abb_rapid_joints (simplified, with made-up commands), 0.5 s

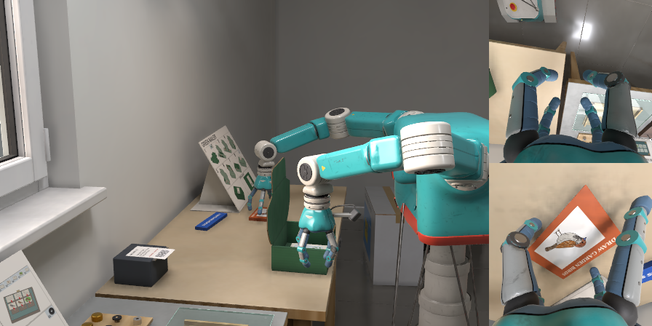R joints 71 66 -82 71 96 -71 31, 536 -447 779, 0 0 -100, 98 -22 0, 106, tips 0 -61 125, 94 0 111, 0 59 125, -94 0 110. L joints 96 84 -98 119 100 -72 6, 400 342 889, -1 0 -100, -71 70 1, 54, tips 0 33 123, 33 0 123, 0 -34 123, -33 0 123. Torso joints 368. Base. Camera 490 1689 1410, 6 -98 -21, -100 -5 -1
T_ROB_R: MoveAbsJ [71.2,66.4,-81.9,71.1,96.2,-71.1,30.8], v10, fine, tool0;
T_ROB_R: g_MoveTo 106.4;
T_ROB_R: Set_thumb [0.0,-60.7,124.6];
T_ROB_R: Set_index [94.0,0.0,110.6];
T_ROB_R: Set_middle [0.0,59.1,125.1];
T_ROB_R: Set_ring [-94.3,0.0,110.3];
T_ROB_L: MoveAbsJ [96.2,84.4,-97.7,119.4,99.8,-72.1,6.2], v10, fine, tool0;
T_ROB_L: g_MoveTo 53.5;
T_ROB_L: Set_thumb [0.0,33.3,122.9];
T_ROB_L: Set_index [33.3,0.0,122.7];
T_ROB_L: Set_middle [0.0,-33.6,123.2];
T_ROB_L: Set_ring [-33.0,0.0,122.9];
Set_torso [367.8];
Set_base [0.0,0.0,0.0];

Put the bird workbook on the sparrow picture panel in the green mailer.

T_ROB_R: MoveAbsJ [69.4,64.9,-81.9,69.4,95.4,-69.2,30.3], v40, fine, tool0;
T_ROB_R: g_MoveTo 114.0;
T_ROB_R: Set_thumb [0.0,-63.4,123.1];
T_ROB_R: Set_index [96.5,0.0,108.0];
T_ROB_R: Set_middle [0.0,64.5,122.6];
T_ROB_R: Set_ring [-96.7,0.0,107.9];
T_ROB_L: MoveAbsJ [96.2,84.3,-97.7,119.3,99.8,-72.1,6.2], v10, fine, tool0;
T_ROB_L: g_MoveTo 53.6;
T_ROB_L: Set_thumb [0.0,33.8,123.1];
T_ROB_L: Set_index [33.1,0.0,122.6];
T_ROB_L: Set_middle [0.0,-33.5,123.3];
T_ROB_L: Set_ring [-33.1,0.0,123.1];
Set_base [-0.1,0.0,0.0];
